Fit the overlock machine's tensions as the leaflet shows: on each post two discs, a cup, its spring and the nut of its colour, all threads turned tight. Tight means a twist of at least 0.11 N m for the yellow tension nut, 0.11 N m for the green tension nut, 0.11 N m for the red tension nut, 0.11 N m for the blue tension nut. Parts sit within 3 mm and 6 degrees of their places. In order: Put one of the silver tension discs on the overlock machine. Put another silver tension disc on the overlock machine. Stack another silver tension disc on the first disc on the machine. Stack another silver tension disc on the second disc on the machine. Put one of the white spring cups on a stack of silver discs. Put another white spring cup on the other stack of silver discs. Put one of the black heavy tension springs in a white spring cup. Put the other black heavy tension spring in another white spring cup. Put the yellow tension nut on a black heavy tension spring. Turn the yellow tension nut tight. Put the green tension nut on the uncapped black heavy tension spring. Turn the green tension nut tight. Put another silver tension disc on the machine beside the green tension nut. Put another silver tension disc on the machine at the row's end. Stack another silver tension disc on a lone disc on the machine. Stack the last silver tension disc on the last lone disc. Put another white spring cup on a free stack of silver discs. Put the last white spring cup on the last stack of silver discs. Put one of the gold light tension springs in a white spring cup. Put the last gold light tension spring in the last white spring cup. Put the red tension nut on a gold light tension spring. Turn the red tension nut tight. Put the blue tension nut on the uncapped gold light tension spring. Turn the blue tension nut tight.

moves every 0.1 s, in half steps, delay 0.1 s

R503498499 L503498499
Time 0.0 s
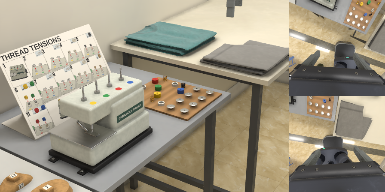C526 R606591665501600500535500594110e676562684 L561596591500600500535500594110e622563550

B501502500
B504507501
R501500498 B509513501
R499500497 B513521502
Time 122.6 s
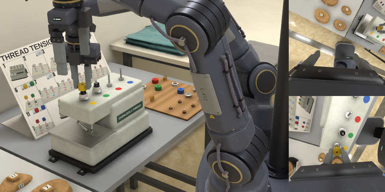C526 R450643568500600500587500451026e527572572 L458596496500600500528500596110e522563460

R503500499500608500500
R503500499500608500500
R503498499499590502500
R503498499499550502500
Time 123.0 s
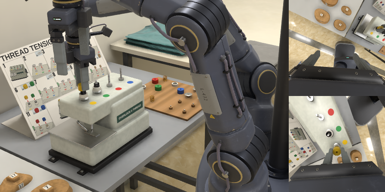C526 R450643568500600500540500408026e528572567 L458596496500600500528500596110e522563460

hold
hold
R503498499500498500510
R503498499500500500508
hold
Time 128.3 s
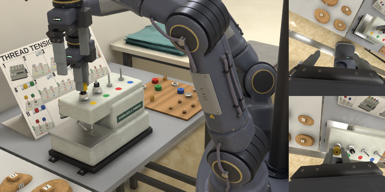C526 R450643568500600500553500585025e526573582 L458596496500600500528500596110e522563459

R503500499499606502500
R503500499499604502500
R503500499500606500500
R503500499498608499500
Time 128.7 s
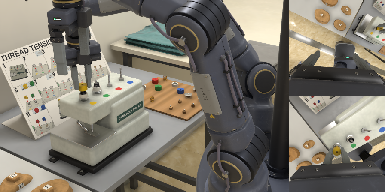C526 R450643568500600501597500525025e527572577 L458596496500600500528500596110e522563460

R503500499498608499500
R503500499500608500500
R503500499500606500500
R503500499500604500500
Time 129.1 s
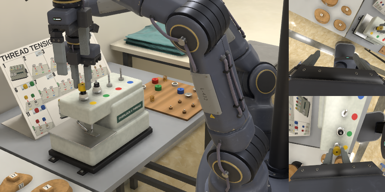C526 R450643568500600500581500441025e527572572 L458596496500600500528500596110e522563460

R503500499500604500500
R503500499500602500500
R503500499500572500500
R503500499500532500500
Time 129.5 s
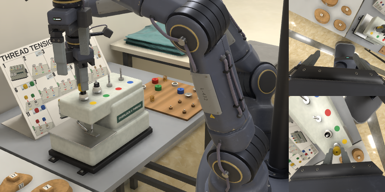C526 R450643568500600500535500406025e528572567 L458596496500600500528500596110e522563460

hold
hold
R503500499500498500510
R503500499500498500508
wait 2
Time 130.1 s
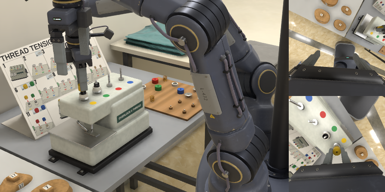C526 R450643568501600500532500405026e527572566 L458596496500600500528500596110e522563459

hold
R501498503499486502500
R503498503499470502500
R503498503500440500500
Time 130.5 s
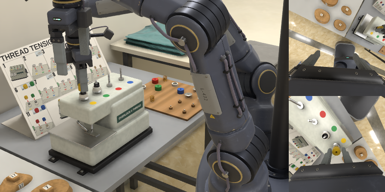C526 R450643568500600500542500409033e528572567 L458596496500600500528500596110e522563459

R502498501502408501500
R502498501500392500500
R504498501500386500500
R502498501500386500500
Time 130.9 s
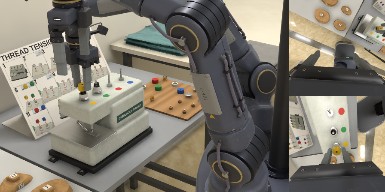C526 R450643568500600500591500459033e528572573 L458596496500600500528500596110e522563459

R502498501500386500500
R502498501500388500500
R502498501500388500500
R503500499500388500500
